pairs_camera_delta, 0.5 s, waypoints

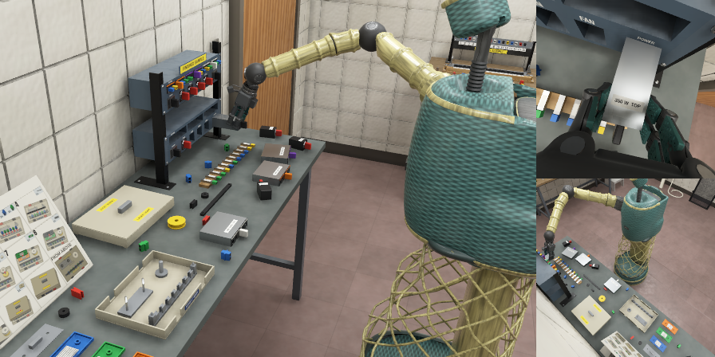R -135 -243 2295, -38 75 54, 34 -42 84, 54. Base. Camera 1851, 4 -89 -46

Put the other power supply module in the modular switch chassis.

position x=-24 y=-6 z=+6 rotation rx=+0.2 ry=-0.6 rz=+0.4 grip=-20 | base forward=+0 left=+0 turn_left=+0.0
